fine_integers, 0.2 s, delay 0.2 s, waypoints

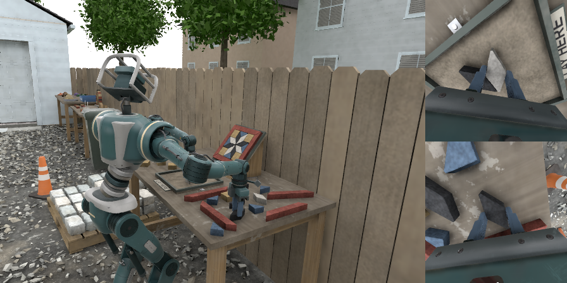R 263 -496 34, -1 1 -100, -44 -90 0, 40. L 381 -53 50, 0 0 -100, -50 87 0, 40. Base. Camera -683 -1189 623, 72 65 -23, 68 -74 3
26288,-49586,3377,-30540,7137,246,4013,38082,-5283,4973,-8078,30346,63,3999,0,0,0

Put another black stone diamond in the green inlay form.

26282,-49580,3440,-30550,7127,207,3018,38182,-5386,4343,-8198,30300,51,3014,19,12,-11
